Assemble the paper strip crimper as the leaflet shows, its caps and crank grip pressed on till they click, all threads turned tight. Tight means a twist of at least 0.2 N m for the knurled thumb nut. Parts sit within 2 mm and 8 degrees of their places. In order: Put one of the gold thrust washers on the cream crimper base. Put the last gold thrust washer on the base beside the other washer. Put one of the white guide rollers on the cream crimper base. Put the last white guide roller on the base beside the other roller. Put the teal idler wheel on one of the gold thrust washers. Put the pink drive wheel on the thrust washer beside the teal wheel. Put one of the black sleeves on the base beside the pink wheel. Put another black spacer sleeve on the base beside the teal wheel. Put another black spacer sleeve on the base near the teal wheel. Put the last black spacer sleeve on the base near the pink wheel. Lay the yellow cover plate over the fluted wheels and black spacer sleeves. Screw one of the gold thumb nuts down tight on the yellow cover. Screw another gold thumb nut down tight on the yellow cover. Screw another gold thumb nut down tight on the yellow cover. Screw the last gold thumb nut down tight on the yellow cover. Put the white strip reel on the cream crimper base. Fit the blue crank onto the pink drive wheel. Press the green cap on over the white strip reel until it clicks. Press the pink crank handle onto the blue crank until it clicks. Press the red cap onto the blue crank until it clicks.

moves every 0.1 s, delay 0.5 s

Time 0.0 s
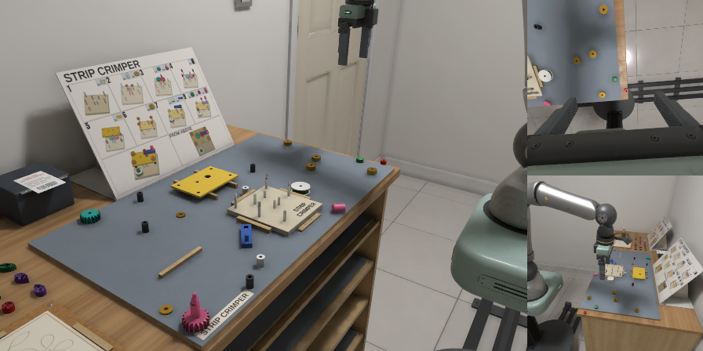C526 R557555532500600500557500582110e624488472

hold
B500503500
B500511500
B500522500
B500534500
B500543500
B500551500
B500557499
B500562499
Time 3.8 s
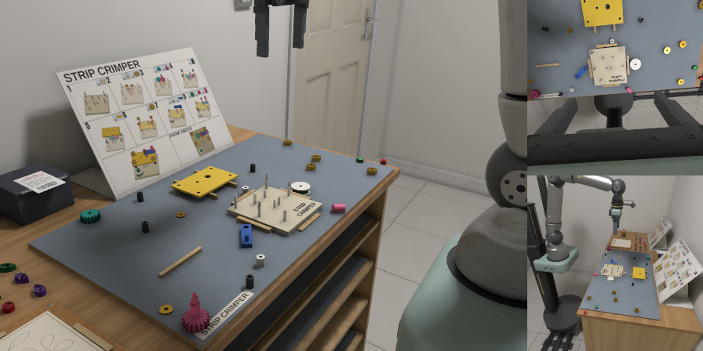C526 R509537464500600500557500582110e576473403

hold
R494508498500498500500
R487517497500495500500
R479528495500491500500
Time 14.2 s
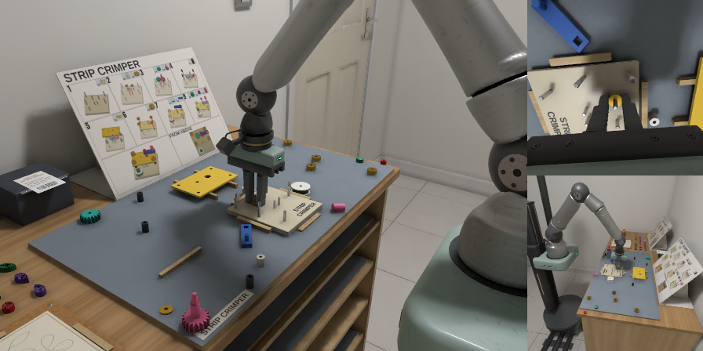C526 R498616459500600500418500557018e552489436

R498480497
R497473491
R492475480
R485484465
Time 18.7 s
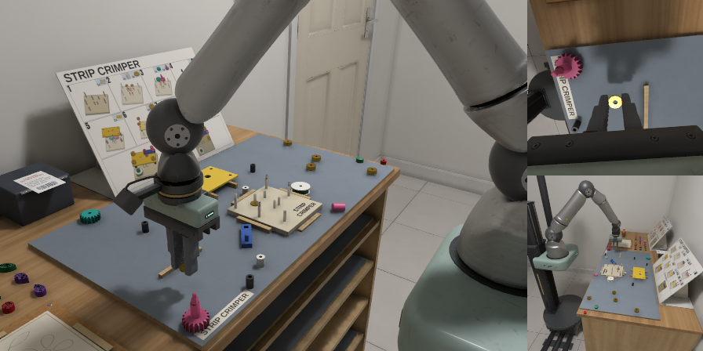C526 R472610396499600500418499557018e535487407

R520495546
R520496545
R520496545
R520495546
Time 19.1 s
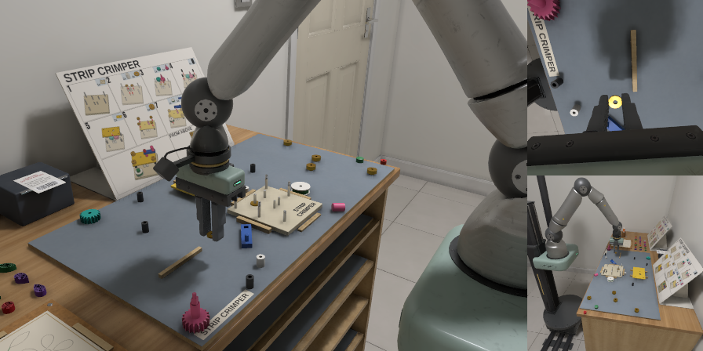C526 R480608413499600500418500557018e544483415

R520496546
R521500546
R518505541
R514512532
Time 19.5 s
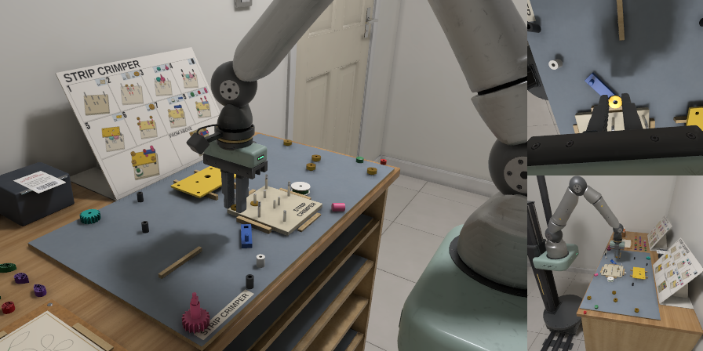C526 R490605436500600500418500557018e552482423

R509514520
R504511509
R501506502
hold
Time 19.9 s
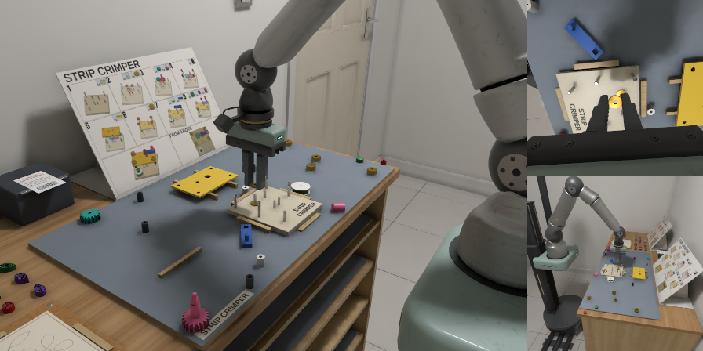C526 R497604454500600500418500557018e559482431

hold
hold
R499501500
R499502500
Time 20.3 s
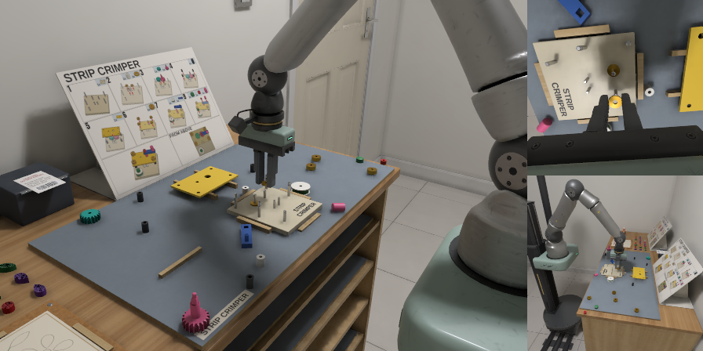C526 R503609466500600500418500557018e559486437

R499503500
R500503499
R500503499
R500504500
R500505500
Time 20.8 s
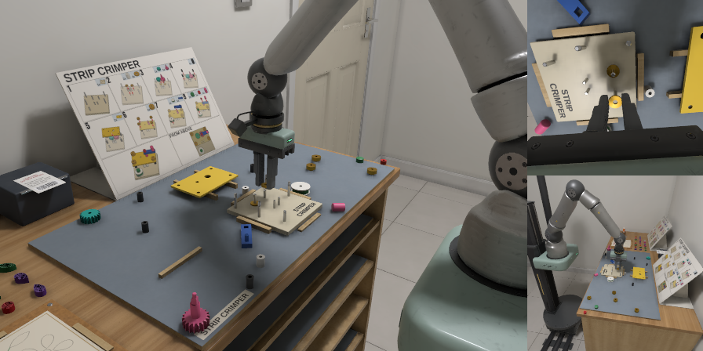C526 R503610466500600500418500557018e559486437

R500505500
R500505500
R500506500
R500505500
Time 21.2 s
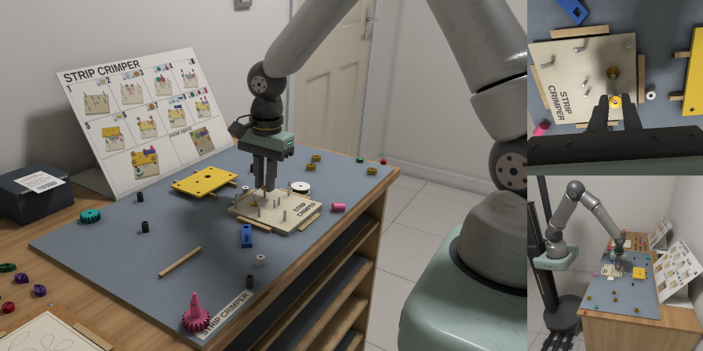C526 R503611466500600500418500557018e558487437

R500505500
R500505500
R500505500
R500503500
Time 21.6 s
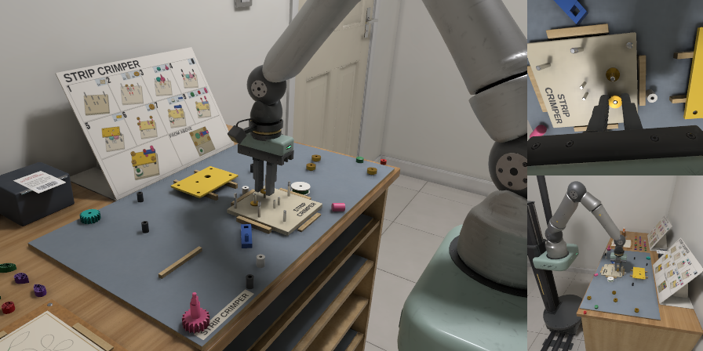C526 R503614466500600500418500557018e557488438

hold
hold
R500500500500500500510
R500500500500500500509
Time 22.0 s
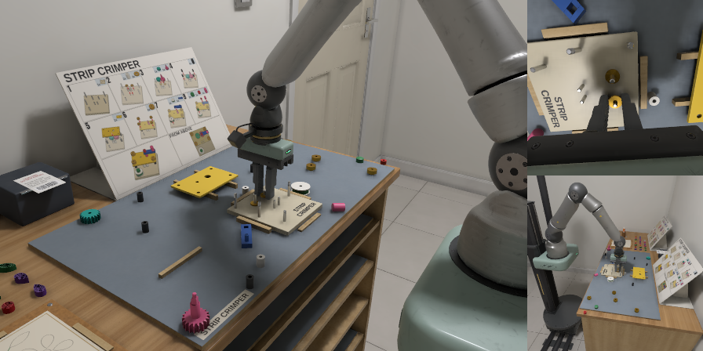C526 R502616466500600500418500557018e556489439

hold
hold
R500499500
R500494500
R500488500500501500500
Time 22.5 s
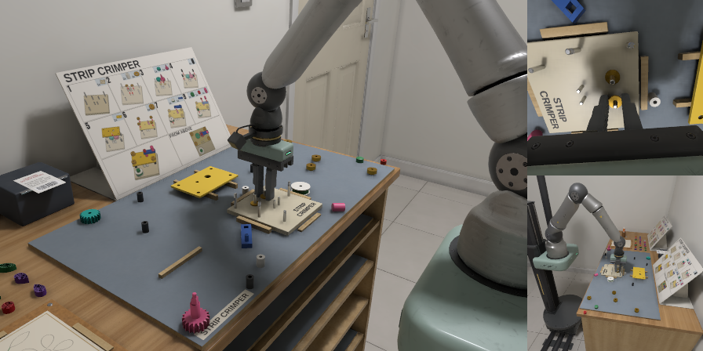C526 R503616466500600500418500557024e556489439

R499486501500511500500
R497487503500522500500
R494491505500528499500
R492494507500530499504
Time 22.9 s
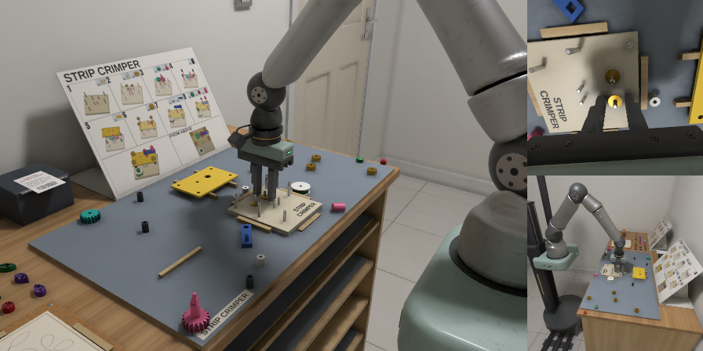C526 R503616466500600500418500557027e556489439

R491497508500530500500
R491498508500531500500
R491500508500531500500
R491501508500530500500
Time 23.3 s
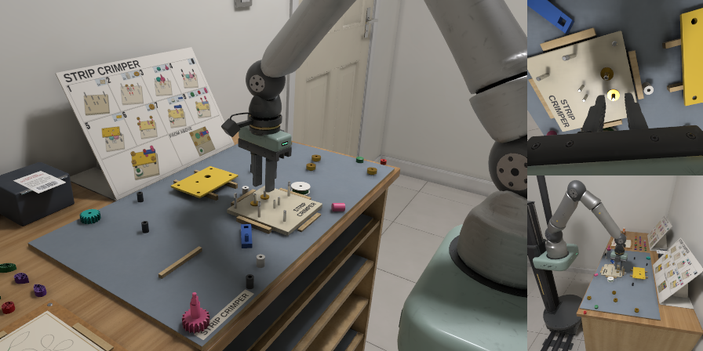C526 R502610467500600500433500574027e557487436

R491501509500530500500
R491502508500531500500
R491503508500531500500
R491504507500530500500
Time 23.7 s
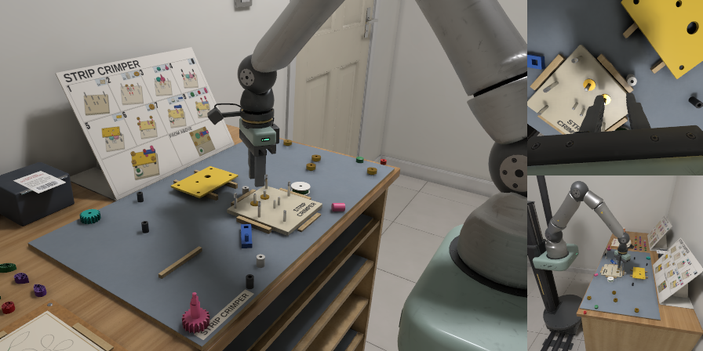C526 R498609470500600500469500595031e552487434

R493506505500527500500
R496507504501523500500
R498505502501514500500
hold
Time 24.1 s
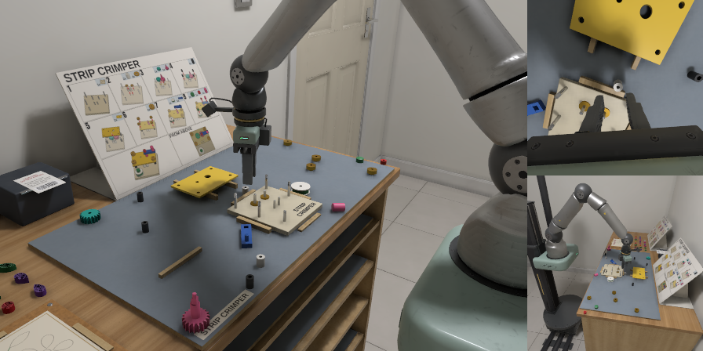C526 R494610474500600500521500598031e547490433

hold
hold
R500507500
R499513500
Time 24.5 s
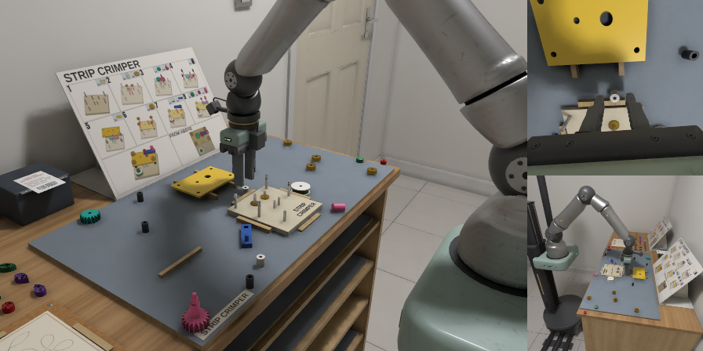C526 R491612476500600500556500583031e542493432

R499514500
R500511500
hold
R500502500500500500469
hold
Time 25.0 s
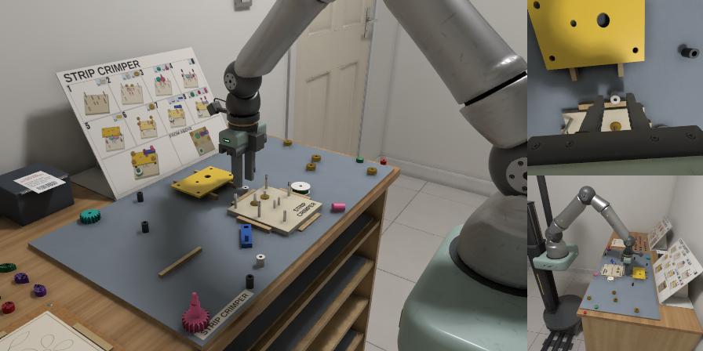C526 R491613476500600500557500582031e541494432

hold
hold
R500499500
R500493500500499500500
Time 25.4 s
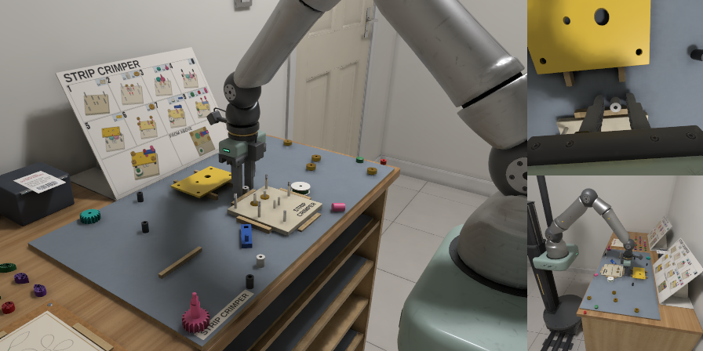C526 R491618476500600500557500582031e539496433

R501487499500497500500
R504484496500486500500
R508485493499475500500
R511488489499470500500
R513492487500470500500
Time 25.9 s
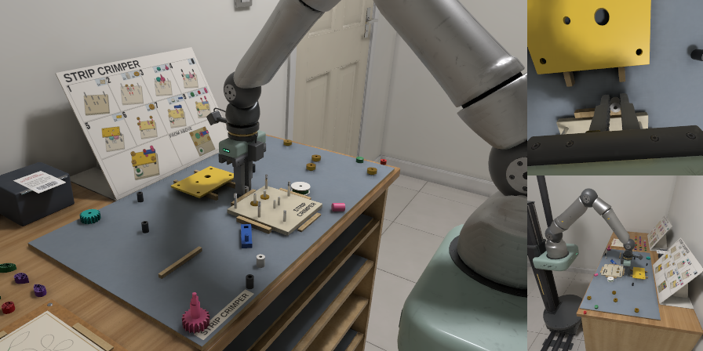C526 R491618476500600500557500582014e539496433

R513494486500470500500
R514494486500469500500
R514495487500469500500
R514495486500470500500
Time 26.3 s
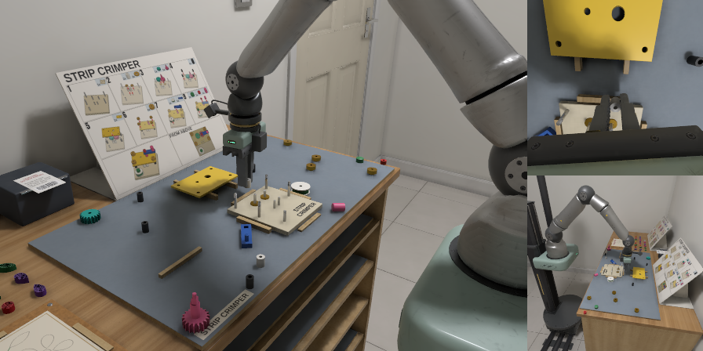C526 R492612474500600500539500592014e544492432

R514496486499470500500
R514497486499470500500
R514498486500469500500
R513499486500470500500
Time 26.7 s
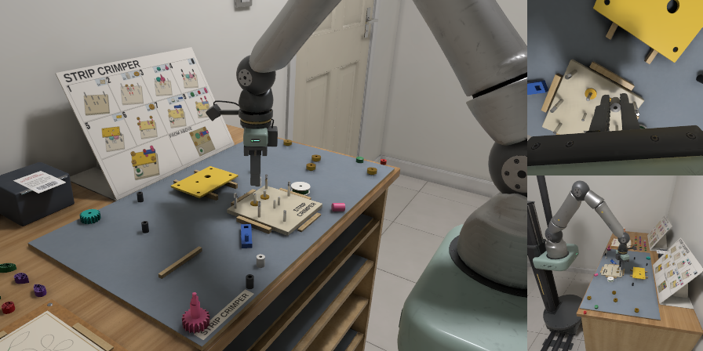C526 R498609468500600500493500600014e551487431

R511503489500475499500
R507506493500481500500
R503504496500489500500
hold
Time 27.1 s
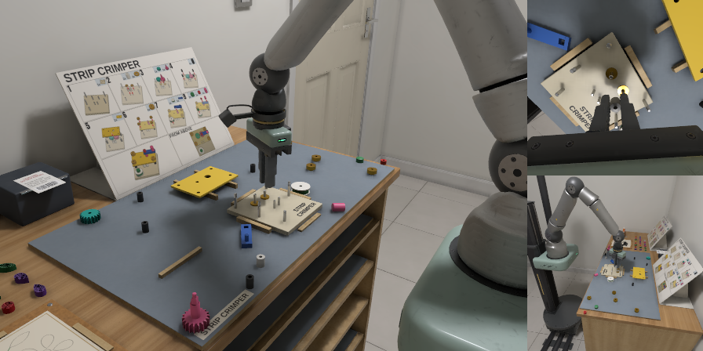C526 R505607462500600499449500586014e558483431

hold
hold
R500501500
R500503499
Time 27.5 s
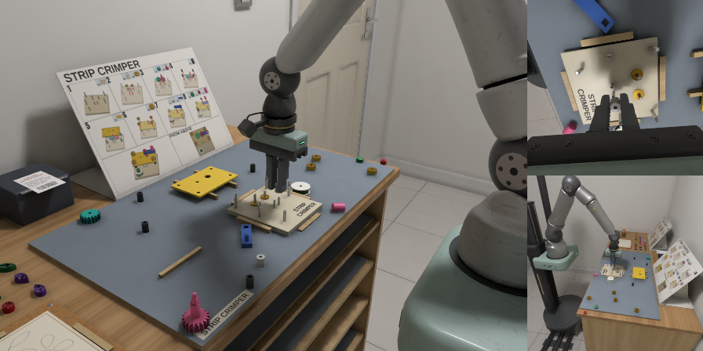C526 R509608458500600500420500560014e562481431

R501504499
R501503500
R500504500
R500505500
R500505500
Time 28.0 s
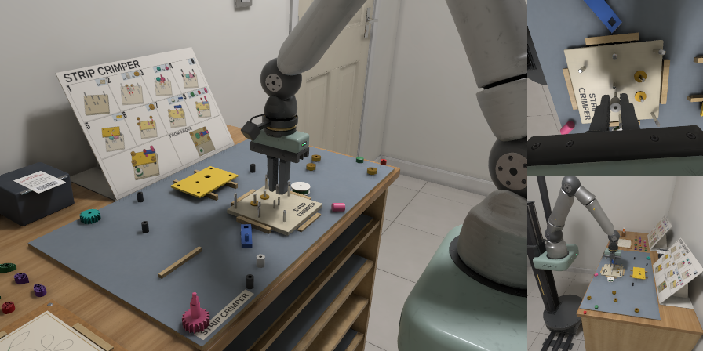C526 R510608457500600500418500557014e562481431

R501505500
R501506500
R501506500
R501506500
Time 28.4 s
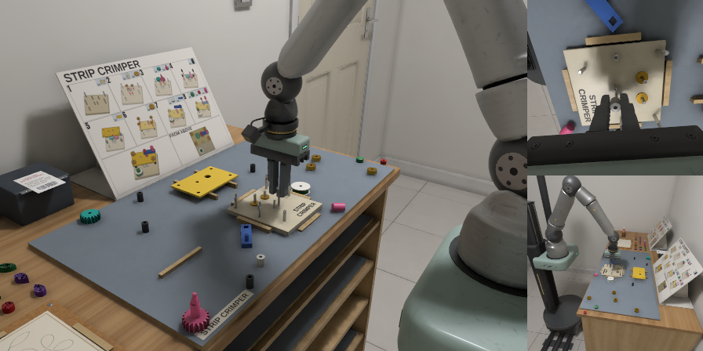C526 R510610457500600500418500557014e561482431

R501505500
R501505500
R501505500
hold
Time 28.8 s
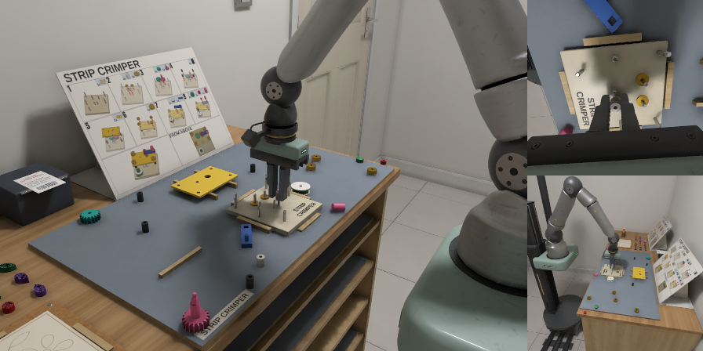C526 R509612457500600500418500557014e560483432

hold
R501501500
hold
R501500500500500500510
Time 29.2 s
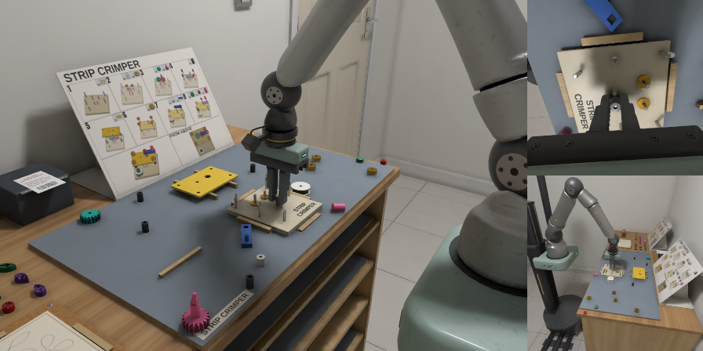C526 R509614457500600500418500557014e559484433

R501500500500500500509
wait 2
R500499500
R500492500
R499483497
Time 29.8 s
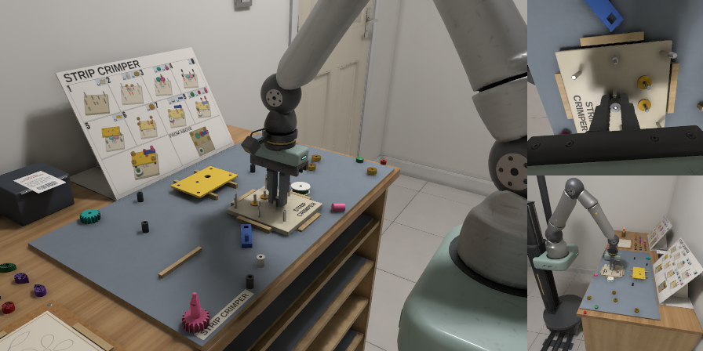C526 R510615457500600500418500557023e559484434

R497478486
R495478473500499500508
R493484460
R490492452
